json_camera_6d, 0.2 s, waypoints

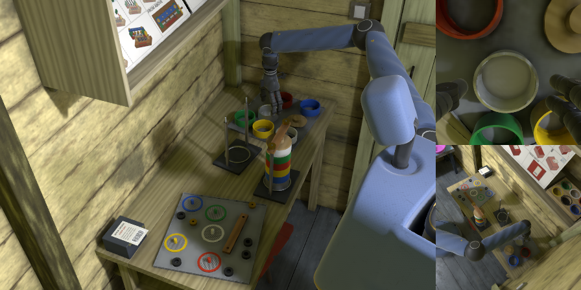R 247 -193 2287, 5 76 65, 39 59 -71, 104, tips 0 -64 177, 15 63 178, -15 62 178. Base. Camera 1432, -5 -76 -65
{"arm": {"position": [0.247, -0.193, 2.287], "rotation": [0.921, -0.289, 0.262, 0.387, 0.586, -0.712], "gripper": 0.104, "thumb": [0.000, -0.064, 0.177], "index": [0.015, 0.063, 0.178], "middle": [-0.015, 0.062, 0.178]}, "base": [0.000, 0.000, 0.000]}

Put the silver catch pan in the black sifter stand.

{"arm": {"position": [0.241, -0.194, 2.289], "rotation": [0.900, -0.319, 0.297, 0.433, 0.573, -0.696], "gripper": 0.104, "thumb": [0.000, -0.065, 0.177], "index": [0.015, 0.063, 0.178], "middle": [-0.015, 0.063, 0.178]}, "base": [0.000, 0.000, 0.000]}
